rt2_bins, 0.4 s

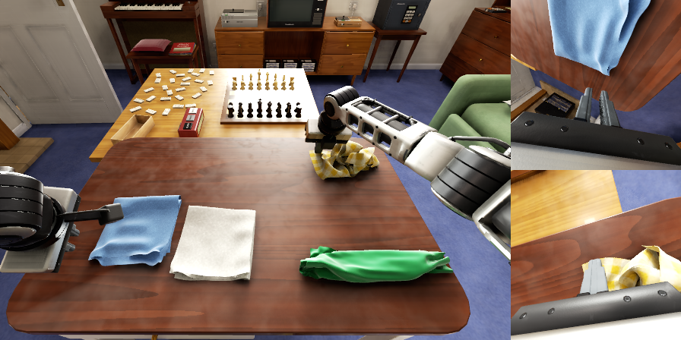R 659 -192 816, 35 -1 -94, -5 -100 -1, 0. L 317 328 899, 30 35 -89, -94 -2 -33, 15. Base. Head 0 46. Camera 121 0 1277, 70 0 -72, 0 -100 0

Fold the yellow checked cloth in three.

0 128 129 134 120 128 136 251 128 128 128 128 128 128 221 128 128 128 128 128
